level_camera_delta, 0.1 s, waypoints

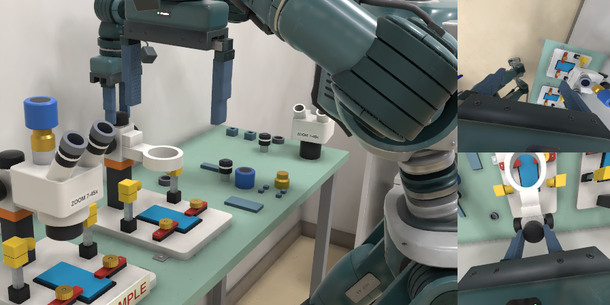R -205 344 1115, 0 100 0, -40 0 -91, 39. L -56 189 668, -1 100 1, -87 -1 48, 110. Base. Camera 541, 2 35 94, 100 -4 0

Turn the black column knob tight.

R500500500500558500490 L500500500500501500500 B500500500
